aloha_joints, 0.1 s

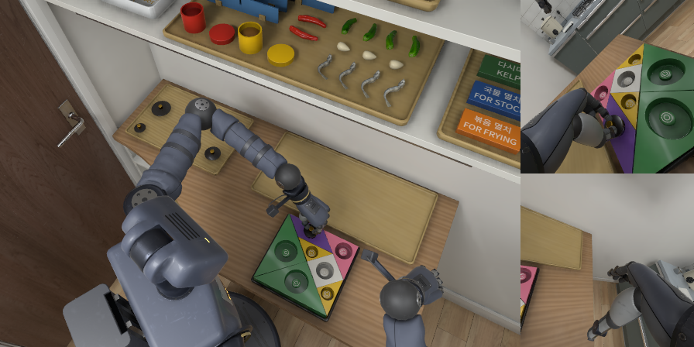R joints 85 65 -62 124 -110 90 -125, 492 -260 1077, 0 0 -100, 100 0 0, 96, tips 15 -12 123, 21 106 124, 4 106 125, -13 107 122, -28 104 102. L joints 87 42 -100 115 79 -43 5, 455 44 895, 0 0 -100, -34 94 0, 3, tips 16 -34 124, 16 -58 125, 7 -45 63, -10 -43 56, -22 -42 51. Torso joints 666. Base. Camera 91 -295 2043, 26 44 -86, 84 -55 -3
[1.515, 0.738, -1.752, 2.002, 1.385, -0.749, 0.086, 0.03, 0.016, -0.034, 0.124, 0.016, -0.058, 0.125, 0.007, -0.045, 0.063, -0.010, -0.043, 0.056, -0.022, -0.042, 0.051, 1.478, 1.133, -1.087, 2.158, -1.925, 1.566, -2.190, 1.00, 0.015, -0.012, 0.123, 0.021, 0.106, 0.124, 0.004, 0.106, 0.125, -0.013, 0.107, 0.122, -0.028, 0.104, 0.102, 0.666, 0.000, 0.000, 0.000]

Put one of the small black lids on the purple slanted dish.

[1.513, 0.738, -1.751, 2.002, 1.382, -0.747, 0.088, 0.00, 0.016, -0.038, 0.123, 0.016, -0.053, 0.124, 0.006, -0.044, 0.065, -0.010, -0.042, 0.058, -0.021, -0.041, 0.053, 1.477, 1.134, -1.087, 2.158, -1.924, 1.565, -2.191, 1.00, 0.015, -0.012, 0.123, 0.021, 0.106, 0.124, 0.004, 0.106, 0.125, -0.013, 0.107, 0.122, -0.028, 0.104, 0.102, 0.666, 0.000, 0.000, 0.000]
